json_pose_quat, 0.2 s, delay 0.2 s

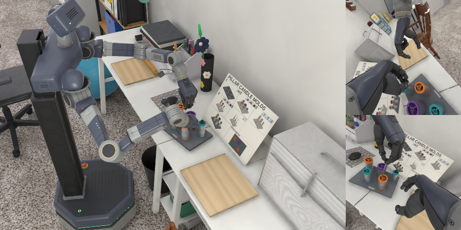R 553 -268 202, -13 22 -97, 87 50 0, 48, tips 15 15 124, 24 78 125, 7 79 125, -10 40 66, -22 40 59. L 573 -130 236, 0 0 -100, -41 91 0, 4, tips 15 -39 124, 24 -60 126, 6 -56 125, -10 -43 56, -21 -40 52. Base. Camera 376 -1467 1323, 8 76 -65, 99 -11 -1
{"right": {"position": [0.553, -0.268, 0.202], "rotation": [0.113, -0.495, -0.859, -0.064], "gripper": 0.048, "thumb": [0.015, 0.015, 0.124], "index": [0.024, 0.078, 0.125], "middle": [0.007, 0.079, 0.125], "ring": [-0.010, 0.040, 0.066], "little": [-0.022, 0.040, 0.059]}, "left": {"position": [0.573, -0.130, 0.236], "rotation": [0.001, -0.211, 0.978, 0.002], "gripper": 0.004, "thumb": [0.015, -0.039, 0.124], "index": [0.024, -0.060, 0.126], "middle": [0.006, -0.056, 0.125], "ring": [-0.010, -0.043, 0.056], "little": [-0.021, -0.040, 0.052]}, "base": [0.000, 0.000, 0.000]}

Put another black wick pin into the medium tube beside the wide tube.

{"right": {"rotation": [0.112, -0.495, -0.859, -0.064], "thumb": [0.015, 0.016, 0.124], "index": [0.024, 0.077, 0.125], "ring": [-0.010, 0.040, 0.065], "little": [-0.021, 0.040, 0.059]}, "left": {"position": [0.574, -0.127, 0.226], "rotation": [0.017, -0.211, 0.977, -0.017], "gripper": 0.000, "thumb": [0.015, -0.047, 0.121], "index": [0.022, -0.054, 0.124], "middle": [0.006, -0.052, 0.124], "ring": [-0.011, -0.043, 0.055]}}
